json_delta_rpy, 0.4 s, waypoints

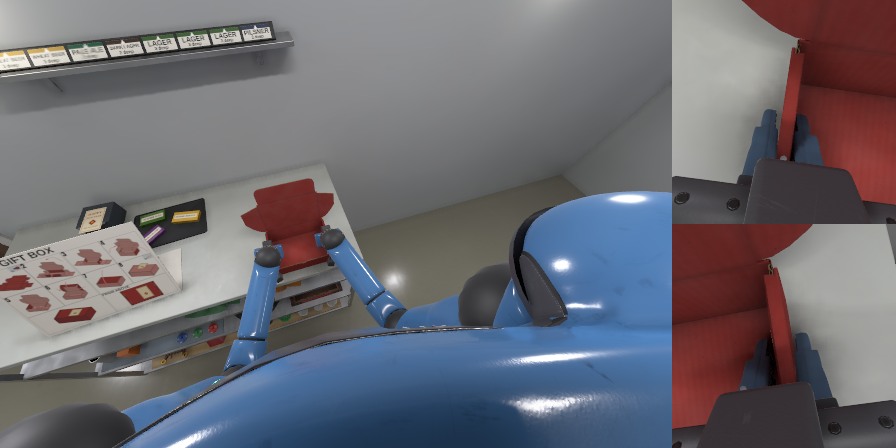R 544 -109 29, 56 0 -83, 0 -100 0, 23. L 541 118 38, 58 9 -81, 0 -99 -11, 16. Base. Head -17 58. Camera 93 -18 846, 51 -16 -84, -29 -96 0

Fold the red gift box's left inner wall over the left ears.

{"right": {"position": {"x": -0.1, "y": -1.7, "z": -8.3}, "rotation": {"roll": 0.1, "pitch": -0.9, "yaw": 0.0}, "grip": 0.23}, "left": {"position": {"x": 0.6, "y": -2.4, "z": -4.5}, "rotation": {"roll": 2.4, "pitch": 0.4, "yaw": 0.6}, "grip": 0.23}, "base": {"forward": 0.0, "left": -0.2, "turn_left": 0.0}}
